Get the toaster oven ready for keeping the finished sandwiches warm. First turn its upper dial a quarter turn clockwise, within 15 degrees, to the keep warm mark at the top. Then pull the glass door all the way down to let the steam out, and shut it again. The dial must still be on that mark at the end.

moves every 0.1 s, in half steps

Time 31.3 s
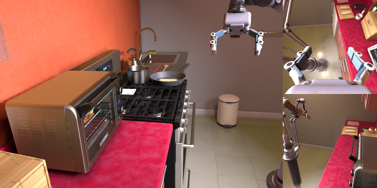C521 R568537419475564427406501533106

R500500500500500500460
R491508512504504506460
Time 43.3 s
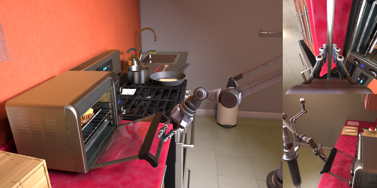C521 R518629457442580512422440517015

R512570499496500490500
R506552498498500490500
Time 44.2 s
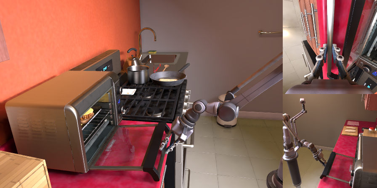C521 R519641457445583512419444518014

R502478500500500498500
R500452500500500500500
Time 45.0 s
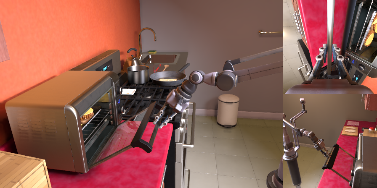C521 R512608458441580512422440517015

R431406519
R423412521502502508500
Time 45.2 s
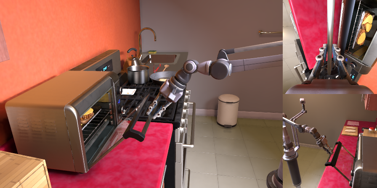C521 R506599460440579513423439517015

R413418522
R409428524
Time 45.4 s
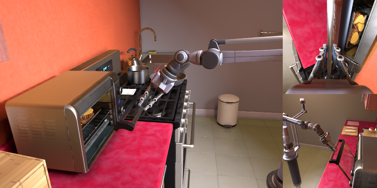C521 R497590462440579513423438517015

R403438524502500504500
R403446524500500502500
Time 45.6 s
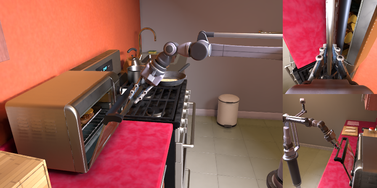C521 R488583464440579513423439517015

R407458524500500500500
R413468520500500500500
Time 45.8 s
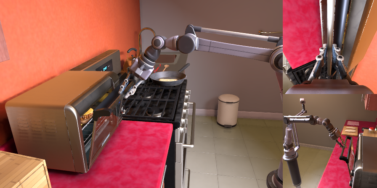C521 R479579466442580512422440517014

R427478519500502500500
R441486515
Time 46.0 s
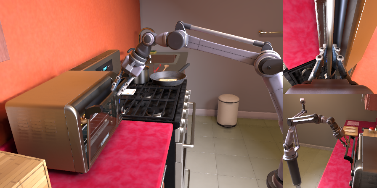C521 R472577468443581512421442518014

R453492512500500502500
R466494508
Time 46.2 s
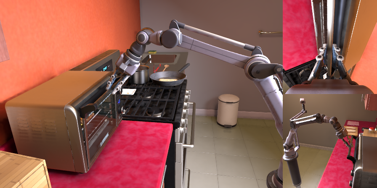C521 R467576468443581511421442518014

R476498505502502502500
R484498503
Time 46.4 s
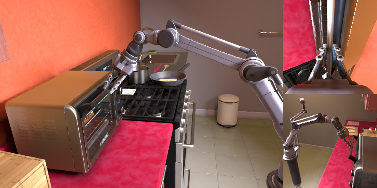C521 R465576469443581512421441518014

R492500502
R498500502500500500500
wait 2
R500500500
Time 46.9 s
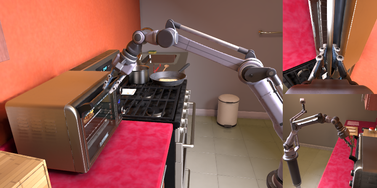C521 R465576469443581512421441518014

hold
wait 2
R500500500500500500540
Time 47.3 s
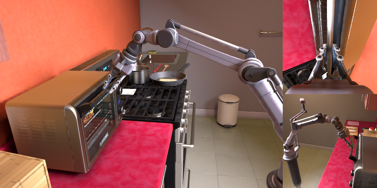C521 R465576469443581512421441518014

R500500500500500500540
R500500500500500500540
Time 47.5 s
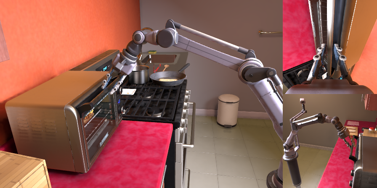C521 R465576469443581512421441518036

R500500500500500500530
hold
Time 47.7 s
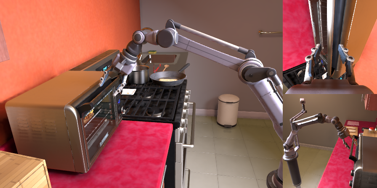C521 R465576469443581512421441518055

hold
R500498500
R512482497
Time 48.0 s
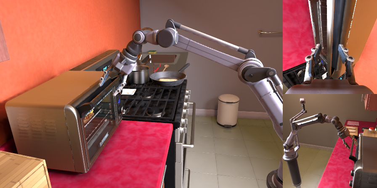C521 R465575469443581512421441518055

R526462493
R550452490
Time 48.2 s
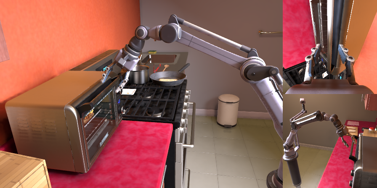C521 R469570468443581512421441518055

R575450485
R593460480
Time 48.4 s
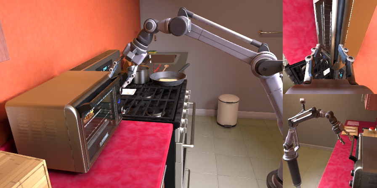C521 R478565466443581512421441518055

R597472478
R583482480
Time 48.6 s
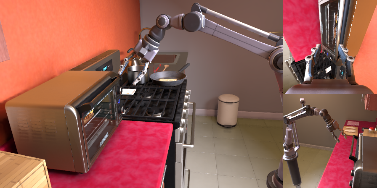C521 R488563464442581512421441517055

R563490485
R536494492
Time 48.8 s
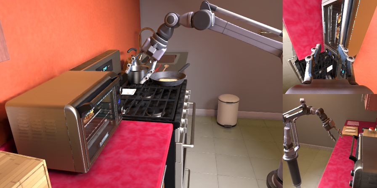C521 R494562463442581512421441518055

hold
R500500500
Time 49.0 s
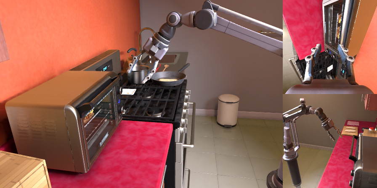C521 R495561463443581512421441518055

hold
hold
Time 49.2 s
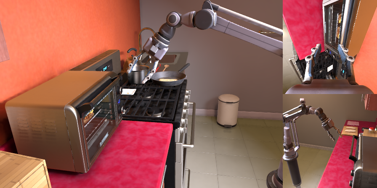C521 R495562463443581512421441518055

hold
hold
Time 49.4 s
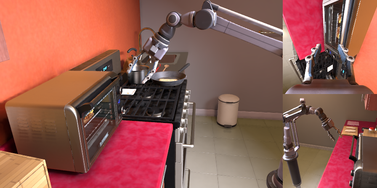C521 R495562463443581512421441518055

hold
hold
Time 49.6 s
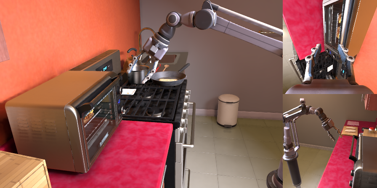C521 R495562463443581512421441518055

done
